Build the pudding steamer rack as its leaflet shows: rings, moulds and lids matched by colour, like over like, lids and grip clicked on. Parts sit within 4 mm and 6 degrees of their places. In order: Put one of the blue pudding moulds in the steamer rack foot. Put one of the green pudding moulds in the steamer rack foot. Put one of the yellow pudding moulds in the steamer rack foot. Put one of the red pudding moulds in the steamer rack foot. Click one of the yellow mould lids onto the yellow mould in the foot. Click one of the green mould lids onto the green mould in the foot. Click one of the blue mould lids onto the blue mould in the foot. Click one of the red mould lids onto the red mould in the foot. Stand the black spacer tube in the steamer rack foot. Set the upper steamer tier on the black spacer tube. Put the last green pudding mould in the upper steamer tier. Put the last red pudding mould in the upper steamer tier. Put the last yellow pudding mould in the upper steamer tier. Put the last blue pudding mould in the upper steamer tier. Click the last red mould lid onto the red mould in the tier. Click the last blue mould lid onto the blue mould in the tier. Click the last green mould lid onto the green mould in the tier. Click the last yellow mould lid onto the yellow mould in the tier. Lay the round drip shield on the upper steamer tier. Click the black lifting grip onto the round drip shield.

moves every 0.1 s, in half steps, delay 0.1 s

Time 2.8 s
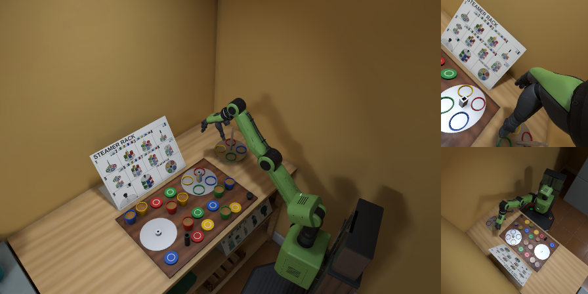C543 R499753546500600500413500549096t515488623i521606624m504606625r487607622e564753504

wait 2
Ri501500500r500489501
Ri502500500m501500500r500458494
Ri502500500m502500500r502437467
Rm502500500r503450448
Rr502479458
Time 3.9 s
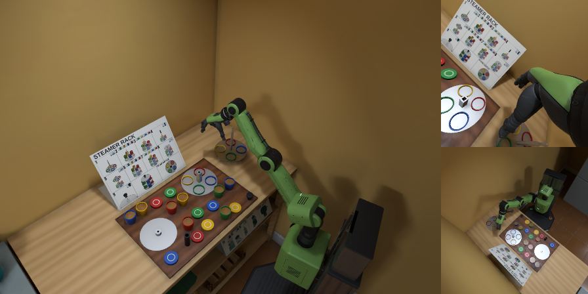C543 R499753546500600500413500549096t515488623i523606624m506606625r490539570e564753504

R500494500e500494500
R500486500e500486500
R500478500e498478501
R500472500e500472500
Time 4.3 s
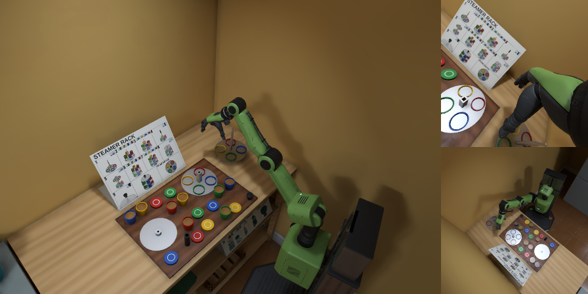C543 R499751546500600500413500549096t515488623i523606624m506606625r490540566e564751504

R500466500e500466500
R500460500e500460500
R500454500e502454499
R500448500e503450498
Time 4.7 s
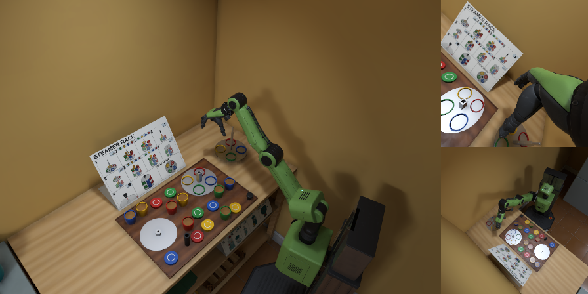C543 R499744546500600500413500549096t515488623i523606624m506606625r490540566e564744504

R500442500e505448496
R497444500e503450498
R497448500e502452499
R497454502e500454500
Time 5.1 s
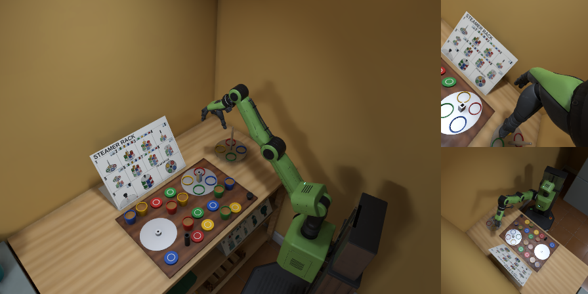C543 R499733546499600501413499549096t515488623i523606624m506606625r490540566e565733504

R498452501e500454500
R498452501e500454500
R498448501e502454499
R498450501e502454499
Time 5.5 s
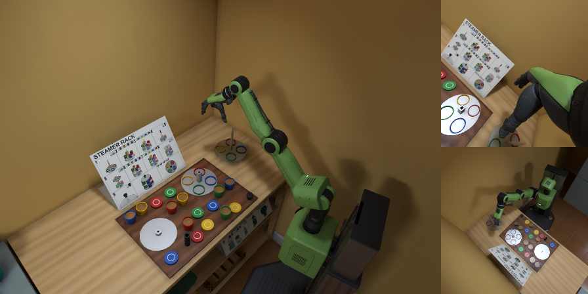C543 R499723546499600500413499549096t515488623i523606624m506606625r490540566e565723504

R498450501e502454499
R498450501e502454499
R498454501e500454500
R498452501e500454500
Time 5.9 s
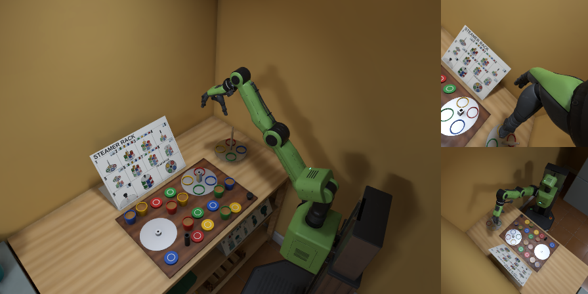C543 R499713546499600501413499549096t515488623i523606624m506606625r490540566e565713504

R497452502e500454500
R498450501e502454499
R498448501e502452499
R498450501e500454500
